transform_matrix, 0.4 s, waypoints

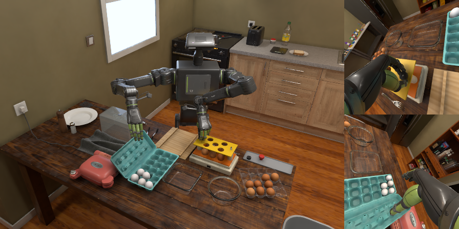R 523 -351 1056, 0 1 -100, 96 30 0, 96, tips 15 -12 123, 21 106 124, 4 106 125, -13 107 122, -28 104 102. L 383 8 924, 0 -2 -100, -97 -25 1, 20, tips 16 -28 124, 24 -64 125, 6 -63 125, -10 -43 56, -22 -42 51. Base. Camera 1745 -165 1910, -86 0 -52, -1 100 1
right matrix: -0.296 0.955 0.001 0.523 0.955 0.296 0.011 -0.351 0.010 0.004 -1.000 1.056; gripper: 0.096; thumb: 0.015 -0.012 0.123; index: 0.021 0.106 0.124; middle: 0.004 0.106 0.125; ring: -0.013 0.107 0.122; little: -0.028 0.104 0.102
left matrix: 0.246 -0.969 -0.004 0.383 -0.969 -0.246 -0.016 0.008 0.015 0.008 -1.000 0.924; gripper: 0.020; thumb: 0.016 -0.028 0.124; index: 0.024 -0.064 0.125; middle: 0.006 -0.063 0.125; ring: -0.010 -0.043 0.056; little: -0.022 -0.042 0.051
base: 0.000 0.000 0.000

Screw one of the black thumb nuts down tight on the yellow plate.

right matrix: -0.296 0.955 0.001 0.523 0.955 0.296 0.010 -0.351 0.009 0.004 -1.000 1.055
left matrix: -0.507 -0.862 -0.012 0.383 -0.862 0.507 -0.009 0.007 0.014 0.006 -1.000 0.924; gripper: 0.005; thumb: 0.016 -0.045 0.119; index: 0.022 -0.054 0.122; middle: 0.006 -0.056 0.122; little: -0.021 -0.042 0.051
